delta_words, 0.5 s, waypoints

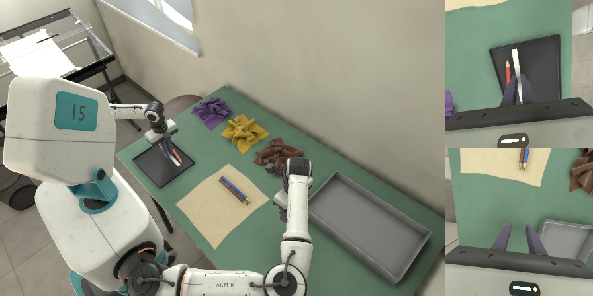R 157 893 455, 0 100 0, 73 0 68, 40. L -314 976 814, 0 100 0, -77 0 -64, 12. Base. Camera 1025, -6 76 65, 100 7 0

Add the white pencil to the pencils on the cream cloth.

R right 0 L right 153 up 33 near 100 ccw 1 close 3 B500500500
